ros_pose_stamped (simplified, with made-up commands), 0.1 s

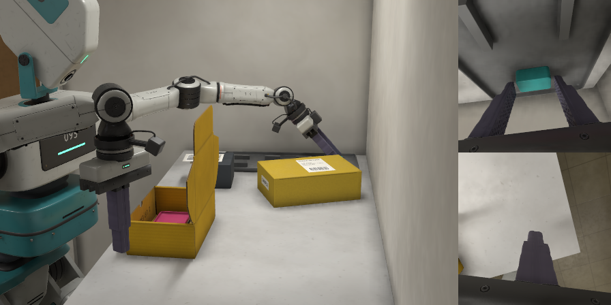R 461 -272 935, 0 0 -100, -18 -98 0, 0. L 582 748 831, 64 20 -74, -30 95 0, 63. Base. Camera 1079 -1151 1411, -40 87 -28, 91 41 -1
right_pose: {position: {x: 0.4610, y: -0.2725, z: 0.9354}, orientation: {x: -0.996, y: 0.093, z: 0.000, w: 0.000}}
right_gripper: {position: 0.0000}
left_pose: {position: {x: 0.5821, y: 0.7475, z: 0.8309}, orientation: {x: -0.144, y: 0.922, z: 0.054, w: 0.355}}
left_gripper: {position: 0.0626}
base: {forward: 0.0000, left: 0.0000, turn_left: 0.000}

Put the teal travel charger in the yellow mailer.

right_pose: {position: {x: 0.4609, y: -0.2725, z: 0.9354}, orientation: {x: -0.996, y: 0.093, z: 0.001, w: 0.000}}
left_pose: {position: {x: 0.5838, y: 0.7489, z: 0.8289}, orientation: {x: -0.148, y: 0.922, z: 0.056, w: 0.355}}
left_gripper: {position: 0.0576}
base: {forward: -0.0001, left: 0.0000, turn_left: 0.000}
